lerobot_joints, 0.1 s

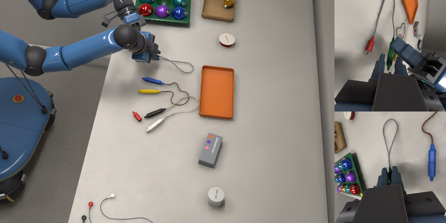R joints -14 47 73 24 -90 24, 721 42 57, 34 51 -79, 4 -85 -53, 12. L joints -3 25 101 38 -80 43, 674 52 60, 57 -63 -52, 19 -51 84, 26. Torso joints 467. Camera 949 -1210 1398, -8 60 -79, 97 22 7
{"right_j1.pos": -14.3, "right_j2.pos": 46.8, "right_j3.pos": 72.8, "right_j4.pos": 24.1, "right_j5.pos": -89.9, "right_j6.pos": 24.1, "right_grip.pos": 13, "left_j1.pos": -2.8, "left_j2.pos": 25.4, "left_j3.pos": 100.9, "left_j4.pos": 37.9, "left_j5.pos": -79.8, "left_j6.pos": 43.0, "left_grip.pos": 28, "t1.pos": 466.8}

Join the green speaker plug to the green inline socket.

{"right_j1.pos": -14.3, "right_j2.pos": 46.8, "right_j3.pos": 72.9, "right_j4.pos": 24.1, "right_j5.pos": -89.9, "right_j6.pos": 24.1, "right_grip.pos": 0, "left_j1.pos": -2.2, "left_j2.pos": 25.1, "left_j3.pos": 102.2, "left_j4.pos": 38.2, "left_j5.pos": -80.9, "left_j6.pos": 43.2, "left_grip.pos": 28, "t1.pos": 466.9}
